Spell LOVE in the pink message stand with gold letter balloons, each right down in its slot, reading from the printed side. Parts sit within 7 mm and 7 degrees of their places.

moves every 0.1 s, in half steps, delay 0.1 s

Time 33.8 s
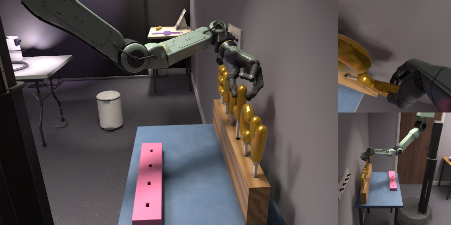C524 R552587487476566429595501468025t520533648i531577650m509576650r486549571e461557493

R465504504500472500500
R461510505500464500500
R459512506500458500500r500501498
R455514506500454500500
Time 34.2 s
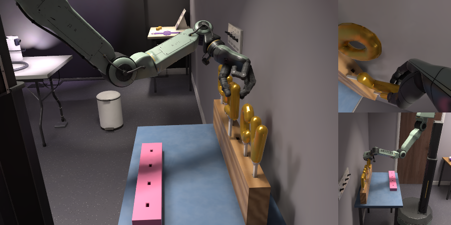C524 R546588488492567426600501491025t520533648i531577650m509576650r486550569e446571487

R453516507500450500500
R451516508500446500500
R450516509500444500500
R446516511500444500500
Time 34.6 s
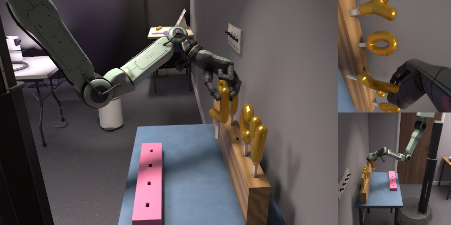C524 R537591490522567429595501530025t520533648i531577650m509576650r486551567e426583476

R446518511500444500500
R445518514502442499500
R445518517502442499500
R446518518500444500500
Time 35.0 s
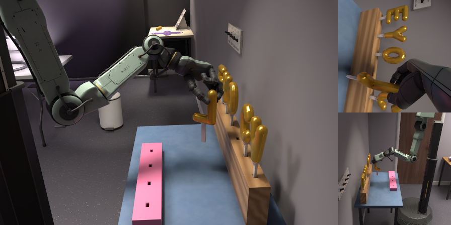C524 R526595494551566445573500568025t520533648i531577650m509576650r486551567e406588463

R449518519501448502500
R453516519503450501500
R456516519502454499500
R458514520500456500500
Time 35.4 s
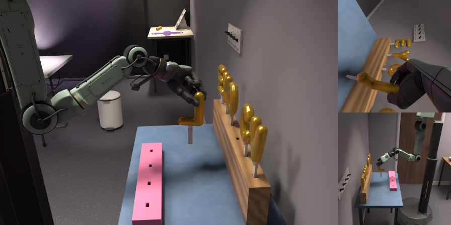C524 R515598500569566469541500591025t520533648i531577650m509576650r486551567e392588456

R460514519501456502500
R460514519501456502500
R458514520501454502500
R457516521501452502500
